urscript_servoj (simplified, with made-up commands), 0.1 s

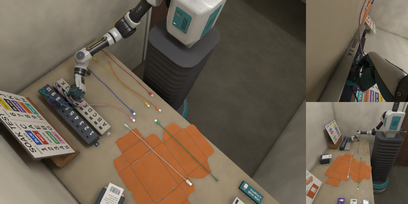R joints 16 21 69 94 -43 -155, 596 -274 877, 93 -5 -35, 8 99 7, 0, tips 17 40 106, 19 54 109, 7 45 63, -10 43 56, -22 41 51. Torso joints 458. Base. Camera 756 325 2041, -37 -19 -91, -66 75 11
servoj([0.2772, 0.3710, 1.1977, 1.6461, -0.7526, -2.7043])
rq_move(255)
set_thumb([0.017, 0.040, 0.106])
set_index([0.019, 0.054, 0.109])
set_middle([0.007, 0.045, 0.063])
set_ring([-0.010, 0.043, 0.056])
set_little([-0.022, 0.041, 0.051])
set_torso([0.458])
set_base([0.000, 0.000, 0.0000])

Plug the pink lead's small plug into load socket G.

servoj([0.2697, 0.3764, 1.1845, 1.6760, -0.7534, -2.7356])
rq_move(254)
set_thumb([0.020, 0.049, 0.100])
set_index([0.022, 0.040, 0.099])
set_little([-0.021, 0.041, 0.052])
set_base([0.000, 0.000, -0.0004])
